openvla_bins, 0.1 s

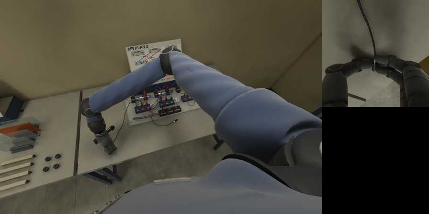R -339 266 845, -6 71 70, 78 47 -40, 6, tips 0 -18 159, 15 9 160, -15 12 160. Base. Head -16 53. Camera 829, 0 -59 -80

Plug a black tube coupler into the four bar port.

128 128 128 128 128 128 9 128 128 128 128 128 128 128 128 128 128 128 128 128 128
